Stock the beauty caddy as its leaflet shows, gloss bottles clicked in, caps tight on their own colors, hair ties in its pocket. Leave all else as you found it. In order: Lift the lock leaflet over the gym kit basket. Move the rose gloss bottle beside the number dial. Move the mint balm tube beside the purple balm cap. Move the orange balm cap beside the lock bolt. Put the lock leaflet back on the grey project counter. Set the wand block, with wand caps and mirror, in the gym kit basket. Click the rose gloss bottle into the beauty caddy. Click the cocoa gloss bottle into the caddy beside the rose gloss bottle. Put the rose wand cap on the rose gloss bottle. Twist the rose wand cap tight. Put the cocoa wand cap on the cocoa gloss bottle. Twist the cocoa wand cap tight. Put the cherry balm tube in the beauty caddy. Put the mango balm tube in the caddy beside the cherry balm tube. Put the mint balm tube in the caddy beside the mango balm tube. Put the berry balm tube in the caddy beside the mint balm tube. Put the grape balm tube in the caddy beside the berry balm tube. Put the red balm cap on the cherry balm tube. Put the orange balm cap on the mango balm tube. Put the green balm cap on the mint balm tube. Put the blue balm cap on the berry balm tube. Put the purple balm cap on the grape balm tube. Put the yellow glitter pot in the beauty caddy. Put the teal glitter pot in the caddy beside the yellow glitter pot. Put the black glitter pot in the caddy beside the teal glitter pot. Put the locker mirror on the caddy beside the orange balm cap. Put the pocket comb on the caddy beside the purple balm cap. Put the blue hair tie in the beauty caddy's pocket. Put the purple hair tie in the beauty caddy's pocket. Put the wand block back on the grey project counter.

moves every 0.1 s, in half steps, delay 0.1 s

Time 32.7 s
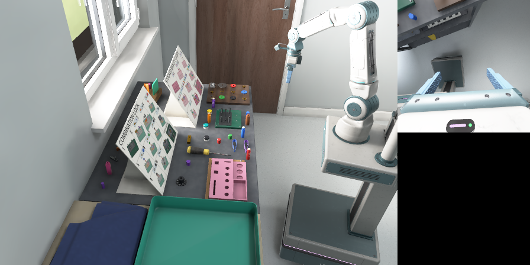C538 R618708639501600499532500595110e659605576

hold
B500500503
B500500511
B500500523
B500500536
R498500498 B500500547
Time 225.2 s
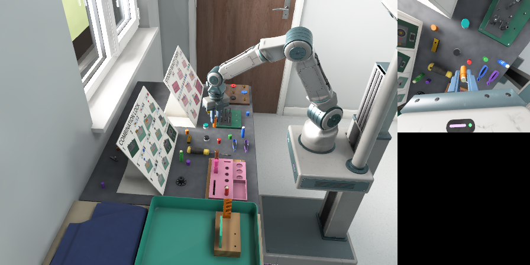C538 R516719550500600501591500542015e584613524

R513490389
R514492387498500500500
R512492384
R514492387
R513492389
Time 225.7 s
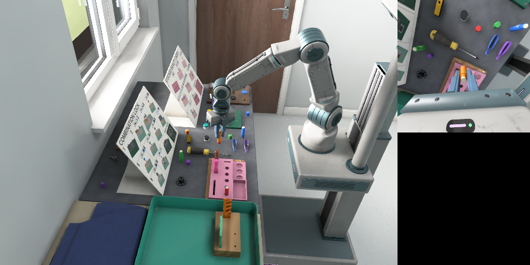C538 R520717520500600500591500542015e593611515

R513490389
R514492387
R514492387
R513498389
R514506395e505516452
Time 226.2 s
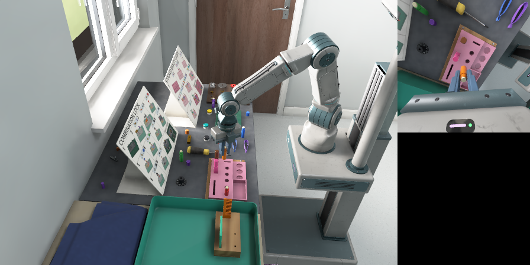C538 R523715490500600501591500542015e598612506

R512532419
R506554446
R501570476
R499570494
R500560500
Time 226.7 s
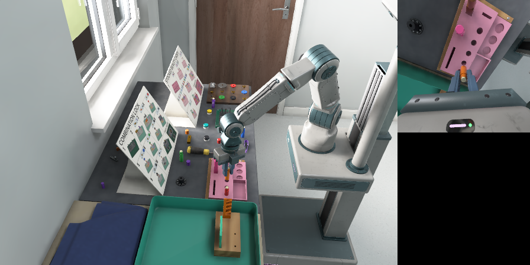C538 R525729474500600500591500542015e594619494

R500542500
R500522500
hold
hold
hold
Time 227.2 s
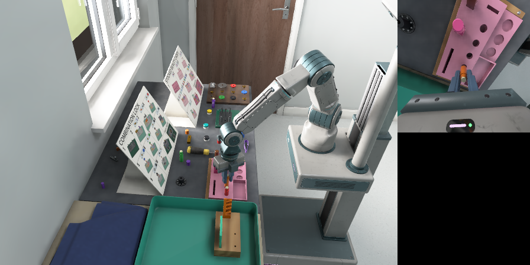C538 R525734474500600500591500542015e592621492

R500508500
R502514500
R502514500
R500512500
R500518500
R500524500
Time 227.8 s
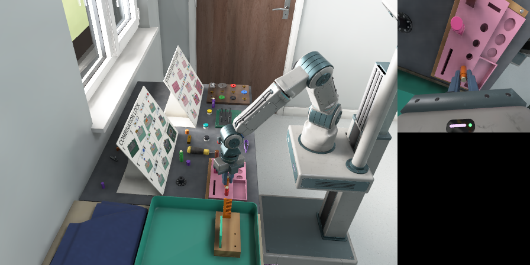C538 R525737474500600500591500542015e591622491

R500522500
R500516500
R500508500
hold
hold
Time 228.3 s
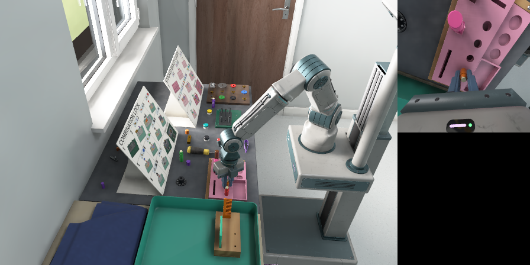C538 R525742474500600500591500542015e589624490

R500504500500500500510
R500504500500500500508
hold
hold
R500490502
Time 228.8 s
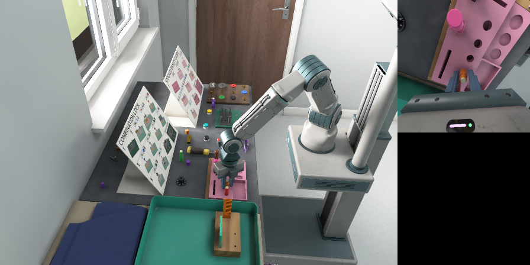C538 R525742474500600500591500542023e588624490

R500476502
R500450502
R500424502
R490418510
R472430529
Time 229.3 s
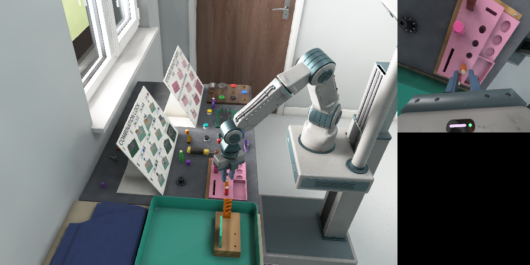C538 R525730475499600500591500542023e593620493

R450456549
R432486566
R422508577500500498503
R418516578
R420516578
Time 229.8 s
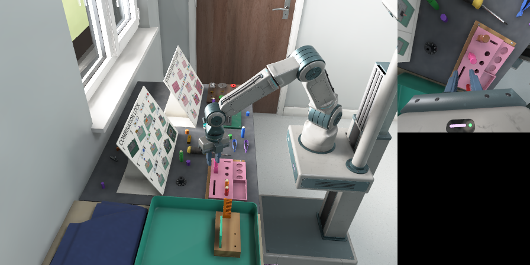C538 R509724490501600500591499542026e586620499

R420514578e437538519
R420514578e437542520
R420516578
R424514577500500502503
R429514572
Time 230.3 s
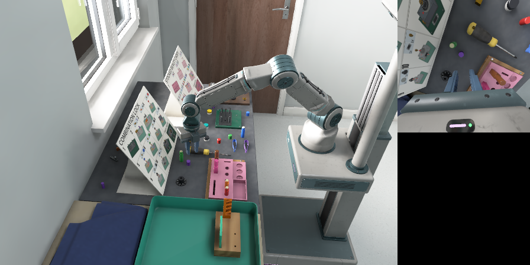C538 R488728511501600500591499542028e569631505

R445514555
R465518532
R485516513
hold
hold
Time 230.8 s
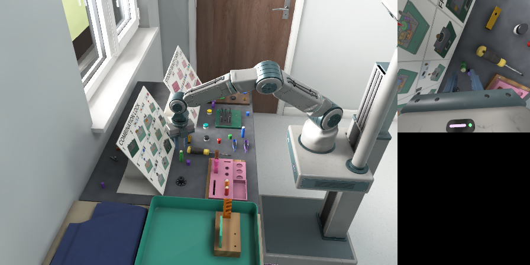C538 R478732521500600500591500542029e558639512

hold
R498516500
R498534498
R500548498
R502550500
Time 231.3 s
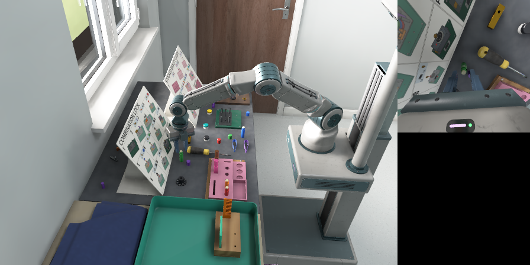C538 R477736521500600500591500542029e557641511

R500540500
R500526500
R500510500
hold
hold
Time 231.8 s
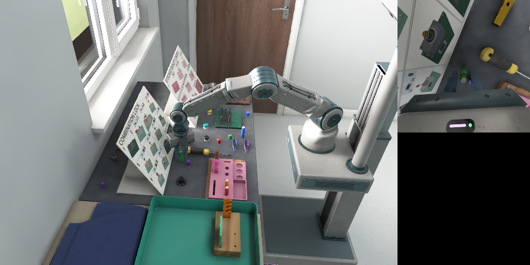C538 R477744521500600500591500542029e555644511

R500500500500500500471
hold
hold
hold
R500490500
R500474500
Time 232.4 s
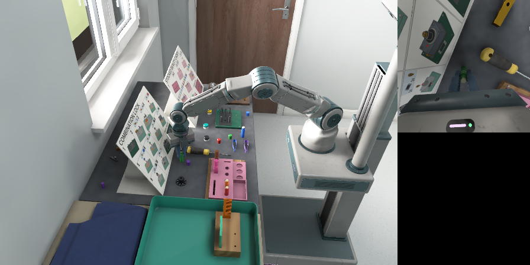C538 R477743521500600500591500542015e555644511

R502450498
R504424499
R516412489
R536418472
R560438454
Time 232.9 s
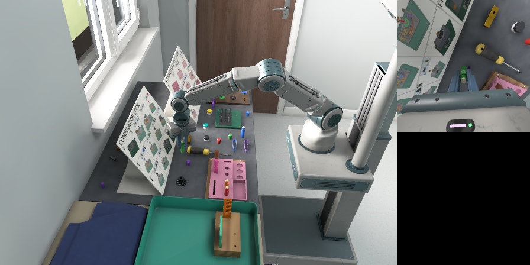C538 R480727519500600500591500542015e560637512

R579460440
R588476433e575448468
R590482432
R590484432
R590484432
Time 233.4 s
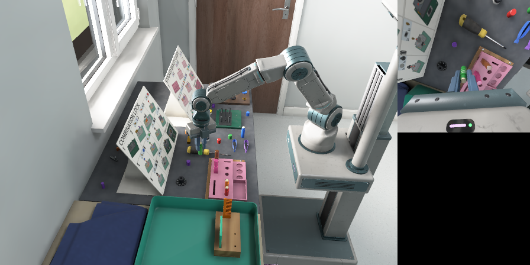C538 R504718501500600500591500542015e583620504

R588486433
R586490433
R576508443
R557538458
R534560474
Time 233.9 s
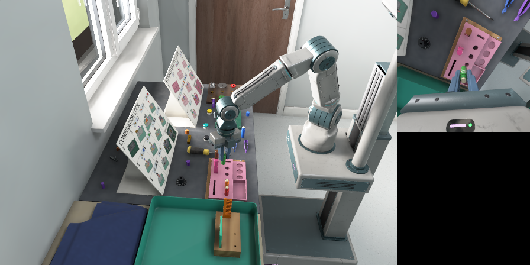C538 R523717486500600500591500542015e596613503

R512570488
R503566496
R500552502
R500532500
R502514500
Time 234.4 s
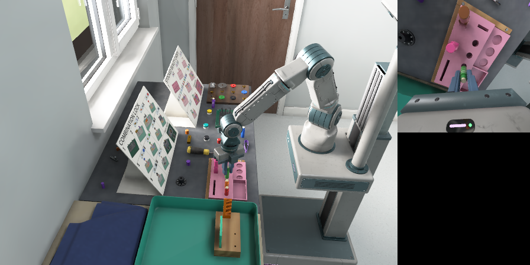C538 R526733484500600500591500542015e592618498

hold
hold
hold
R498508500
R500514500
R500516500
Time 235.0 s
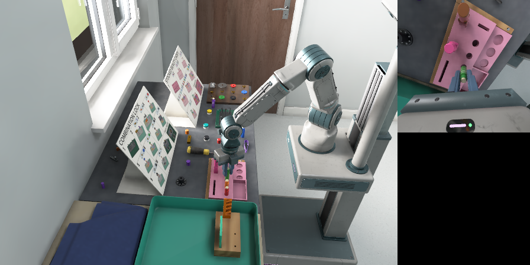C538 R526735484500600500591500542015e591619497

R500514500
R500518502
R500522500
R500522500
R500518500
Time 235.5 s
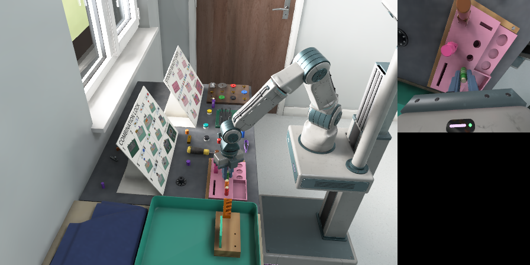C538 R526740484500600500591500542015e589620496

hold
hold
hold
hold
R500502500500500500510
R500502500500500500508
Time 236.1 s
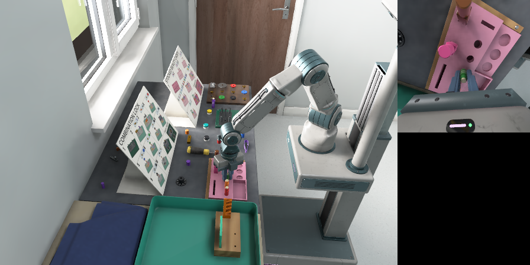C538 R526742484500600500591500542015e588621495

hold
hold
R500490500
R500476500
R501452504
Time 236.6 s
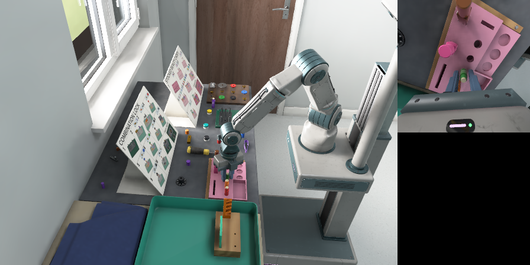C538 R526741484500600500591500542023e588621495

R504428509
R509424526
R516444554
R523472580
R530494597e522476543
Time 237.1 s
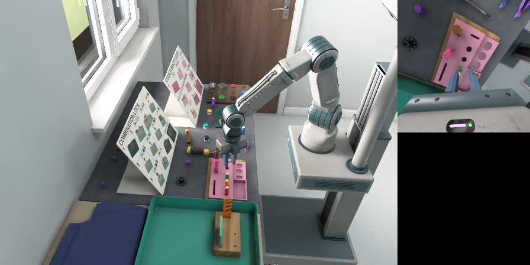C538 R529725494500600500591500542023e598612506

R533506604500500500503
R535510606
R534510608
R534510608
R533512606
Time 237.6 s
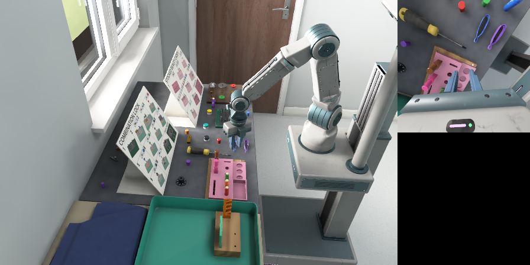C538 R537727520500600499591501542026e601608516

R533512606
R533510606
R535510606502500498500
R533510604502500498503
R531510602
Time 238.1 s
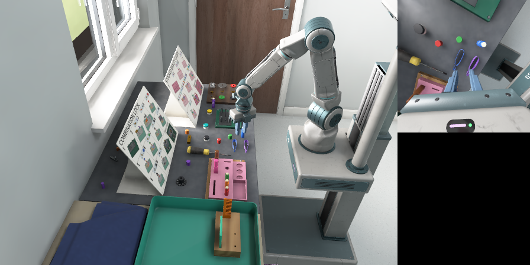C538 R546730548500600500591500542026e602606527

R528508585
R519506561
R510504534
hold
hold
